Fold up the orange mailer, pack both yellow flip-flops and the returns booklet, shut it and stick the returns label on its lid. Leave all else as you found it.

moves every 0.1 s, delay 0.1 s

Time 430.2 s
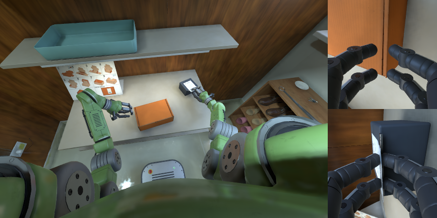C560 R566672402453521586510598482000t518492646i518504646m482504647r482492647e568616290 L445655337550585517419553473014t518515647i518486647m482486646r482514647e443626259

hold
R501493496e498502494
R502486494e495504487
R504476490e493505480
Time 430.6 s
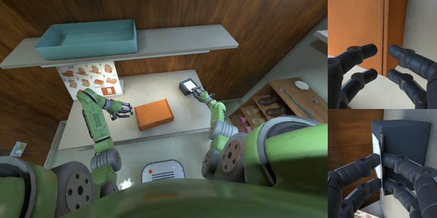C560 R566671401453521586510598482000t518492646i518504646m482505647r482492647e568616289 L445655336550585517419553473014t518515647i518486647m482486646r482514647e443626259

R501468489502501500500e490503477
R486467491507505499500
R469471494511508498500
R455476493513510497500
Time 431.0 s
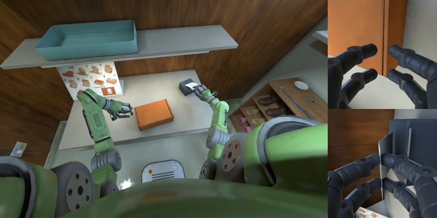C560 R565661398456518588510598485000t518492646i518504646m482504647r482492647e563619279 L445656337550585517419553473014t518515647i518486647m482486646r482514647e443627259

R448478490513511498500
R444482484510511499500
R445485480507509500500
R449490477504507501500
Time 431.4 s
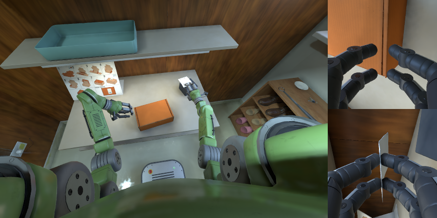C560 R542650393472504596513599500000t518492646i518504646m482504647r482493646e551624258 L445656337550585517419553473014t518515647i518486647m482486646r482514647e443627259

R453492476502505501500
R455494475499503500500
R457496473497502500500
R458496471495502501500
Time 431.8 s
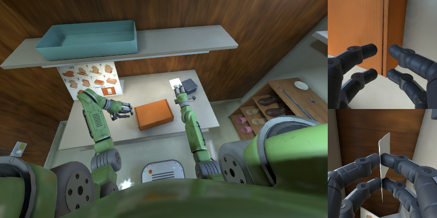C560 R525647385479503598512599500000t518492646i518504646m482504647r482493646e551631248 L445656337550585517419553473014t518515647i518486647m482486646r482514647e443627259

R457495466493501501500
R456497461491500501500 L505502500
R457499457489498500500 L525510505
R461500455486497500500 L541518509500499500500
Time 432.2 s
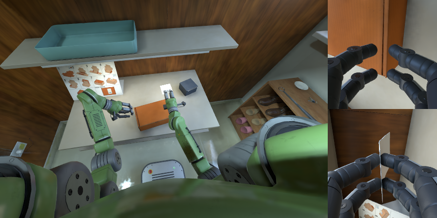C560 R507646370481513597511599489000t518492646i518504646m482504647r482493646e556637241 L446656337550585517419553473014t518515647i518486647m482486646r482514647e443627259

R466503454483496500500 L536519509
R471505454481495499500 L522517505
R477506454480494498500 L509515501
R482509458481495498500 L502512500
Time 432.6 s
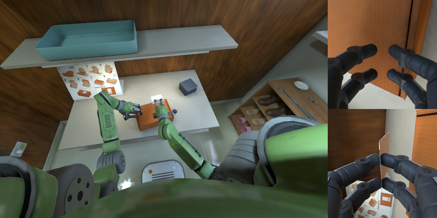C560 R492648351477535591513594467000t518492646i518504646m482504647r482493646e562634241 L459664341550585517419552472014t518515647i518485647m482486646r482514647e447631258

R489516471487496499500 L500506499
R495523485493498500500 Lr500501500
R500527494
R501525497 Lr500503501
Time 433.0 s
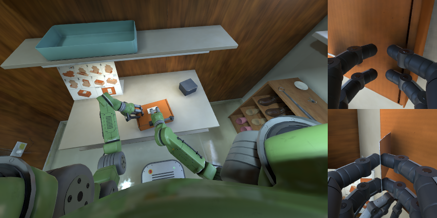C559 R487657338473552581517585450000t518492646i518504646m482504647r482493646e565632241 L460667341550585517420553473011t518513646i518486647m482486646r482512646e447632258

R501522498 Lt500503501
R501516498 Lr500504501
R501509499 Lt500504501
Lr500505501
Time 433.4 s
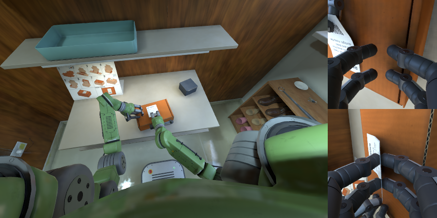C560 R487665337473553581517585450000t518492646i518504646m482504647r482493646e566633241 L460667341550585517420553473012t518513646i518486647m482486646r482512646e447632258

Lt500504502
Lt500504502r500505502
R500499500498500499500t500504498i500495498m500493497r500508497 Lr500505502
R499498503489500496500t500501499i500498499m500498499r500502499 L500502499t500505502r500505502
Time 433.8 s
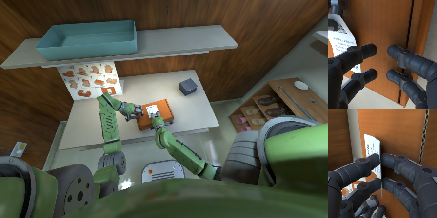C560 R487666337473553580517585450000t518492646i518504646m482504647r482493646e566633241 L460667341550585517420553473012t518513646i518486647m482486646r482514646e447632258

R498497506480500494500t500499500i500501500m500501500r500499500
R497496507476500492500t500499500i500501500m500501500r500498500 Lr500505502
R497496507476500492500t500498500i500502500m500502500r500498500
R497496506475500492500t500498500i500503500m500503500r500497500 Lt500505502
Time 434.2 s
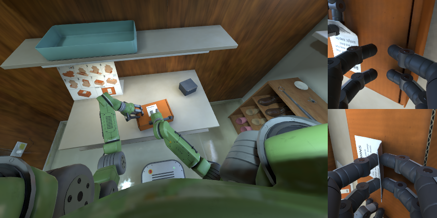C559 R486665339479575563524566429000t518490646i518506646m482506647r482491647e553631250 L460667341550585517420553473012t518514646i518486647m482486646r482514646e447632258

R497497506474500491500t500494500i500509500m500509500r500494500
R497498506474500491500t500488500i500514500m500518499r500489500 Lr500506502
R497500506473500491500t500491500m500520499 Lt500506502
R498501505472500491500i500509500m500517499
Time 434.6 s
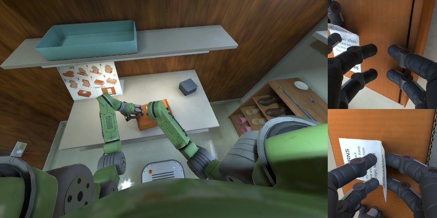C560 R486665341490594531531533411018t518481646i518515646m482516646r482484647e538624267 L460667341550585517420553473013t518514646i518486647m482486646r482514646e447632258

R498501504473500491500m500511500
R499502503479500493500
R499502501486500495500m500504501e486479524 Le500502500
R500504499m500502501r500499500
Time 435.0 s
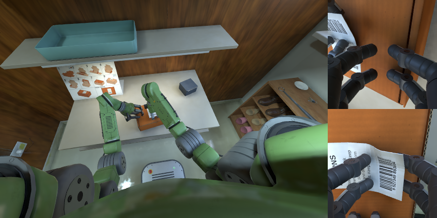C560 R485666341501600497533497406027t518479646i518521646m482526645r482480646e529614282 L460667341550585517420553473013t519514646i518486647m482486646r482514646e448632257

R501504498m500501501 Lr500507502
R501503498t500503500i500495499m500498500r500505499 Lt500507502
R500501499500500500500t500507498i500489497m500490498r500511497
R500501500t500510497i500484495m500484496r500517495
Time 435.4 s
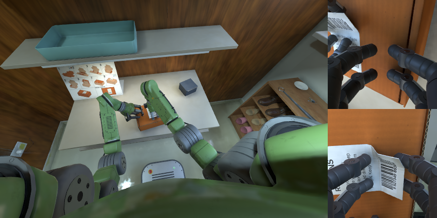C560 R485668341502600494533494406026t518479646i518521646m482527646r482480646e529614283 L460667341550585517420553473013t518514647i518486647m482486646r482514646e447633258

Ri500487496m500487496r500512495 Lr500506502
Rt500494502i500508503m500501502r500490503
Rt500493503i500511504m500504503r500488504
R501499498t500488503i500516504m500510504r500483505
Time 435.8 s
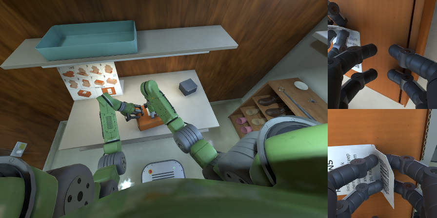C560 R485668341502600494533493406012t518484645i518513644m482516644r482488644e528614283 L460667341550585517420553473013t518515647i518486647m482486646r482515647e447633258

R501500497t500485501i500514501m500512501r500485501
R501500496t500484500i500511500r500486500
R501501496t500486500r500487500
R502501496t500491500r500490500 Lt500506502
